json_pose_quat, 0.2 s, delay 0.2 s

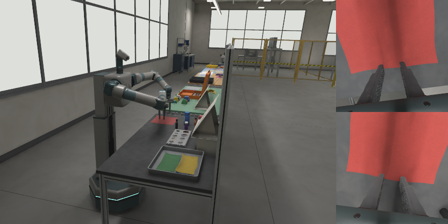R 411 218 57, 1 0 -100, 100 -2 1, 36. L 419 436 57, 0 0 -100, -100 2 0, 37. Base. Camera 980 -2044 832, -21 93 -29, 97 23 3
{"right": {"position": [0.411, 0.218, 0.057], "rotation": [0.002, 0.715, 0.699, 0.002], "gripper": 0.036}, "left": {"position": [0.419, 0.436, 0.057], "rotation": [0.000, -0.698, 0.716, -0.002], "gripper": 0.037}, "base": [0.000, 0.000, 0.000]}

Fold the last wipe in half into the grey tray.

{"right": {"position": [0.413, 0.218, 0.021]}, "left": {"position": [0.420, 0.435, 0.022]}}
